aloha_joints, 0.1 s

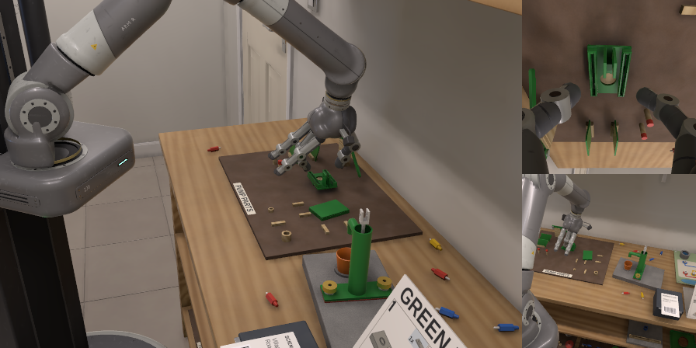R joints -40 44 -8 85 7 66 146, 531 409 77, -17 20 -96, -82 -58 3, 63, tips 0 -44 176, 30 124 157, 0 42 178, -30 124 158. Torso joints 740. Camera 818 -793 675, -31 83 -46, 94 35 0
[-0.694, 0.768, -0.140, 1.479, 0.123, 1.153, 2.547, 0.41, 0.000, -0.044, 0.176, 0.030, 0.124, 0.157, 0.000, 0.042, 0.178, -0.030, 0.124, 0.158, 0.740]

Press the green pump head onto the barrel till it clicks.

[-0.694, 0.769, -0.139, 1.486, 0.130, 1.139, 2.547, 0.42, 0.000, -0.044, 0.176, 0.030, 0.124, 0.157, 0.000, 0.042, 0.178, -0.030, 0.126, 0.157, 0.740]
